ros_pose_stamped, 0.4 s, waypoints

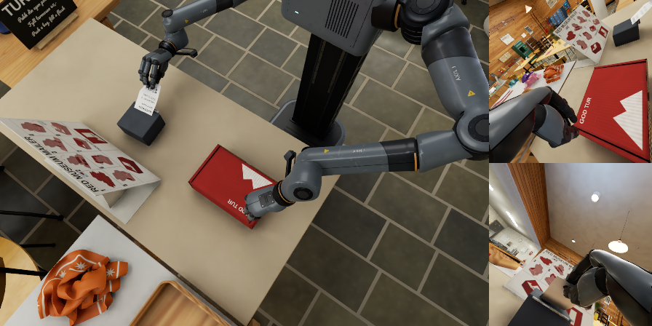R 466 -431 931, 84 22 -50, 50 7 86, 0, tips 17 41 122, 24 51 125, 6 54 124, -13 49 119. L 594 135 956, 0 0 -100, -79 61 0, 5, tips 17 -36 123, 24 -58 124, 6 -58 124, -14 -58 121. Base. Camera 752 246 1821, -26 -24 -93, -61 79 -4
right_pose: {position: {x: 0.4661, y: -0.4306, z: 0.9307}, orientation: {x: 0.550, y: 0.669, z: 0.405, w: 0.292}}
right_gripper: {position: 0.0000}
right_thumb: {thumb_x: 0.0166, thumb_y: 0.0412, thumb_z: 0.1223}
right_index: {index_x: 0.0239, index_y: 0.0513, index_z: 0.1245}
right_middle: {middle_x: 0.0056, middle_y: 0.0535, middle_z: 0.1244}
right_ring: {ring_x: -0.0128, ring_y: 0.0492, ring_z: 0.1192}
left_pose: {position: {x: 0.5936, y: 0.1352, z: 0.9559}, orientation: {x: 0.440, y: -0.898, z: -0.002, w: 0.001}}
left_gripper: {position: 0.0051}
left_thumb: {thumb_x: 0.0168, thumb_y: -0.0361, thumb_z: 0.1234}
left_index: {index_x: 0.0245, index_y: -0.0580, index_z: 0.1243}
left_middle: {middle_x: 0.0056, middle_y: -0.0575, middle_z: 0.1243}
left_ring: {ring_x: -0.0135, ring_y: -0.0578, ring_z: 0.1211}
base: {forward: 0.0000, left: 0.0000, turn_left: 0.000}

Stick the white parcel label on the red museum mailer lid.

right_pose: {position: {x: 0.4353, y: -0.4384, z: 1.0014}, orientation: {x: 0.549, y: 0.669, z: 0.407, w: 0.292}}
right_thumb: {thumb_x: 0.0207, thumb_y: 0.0630, thumb_z: 0.1121}
right_index: {index_x: 0.0230, index_y: 0.0351, index_z: 0.1166}
right_middle: {middle_x: 0.0056, middle_y: 0.0454, middle_z: 0.1203}
right_ring: {ring_x: -0.0131, ring_y: 0.0486, ring_z: 0.1187}
left_pose: {position: {x: 0.5941, y: 0.1355, z: 0.9556}, orientation: {x: 0.440, y: -0.898, z: -0.002, w: 0.001}}
left_gripper: {position: 0.0047}
left_thumb: {thumb_x: 0.0167, thumb_y: -0.0358, thumb_z: 0.1231}
left_index: {index_x: 0.0243, index_y: -0.0580, index_z: 0.1243}
left_middle: {middle_x: 0.0056, middle_y: -0.0577, middle_z: 0.1247}
left_ring: {ring_x: -0.0139, ring_y: -0.0577, ring_z: 0.1212}
base: {forward: 0.0001, left: 0.0000, turn_left: 0.000}
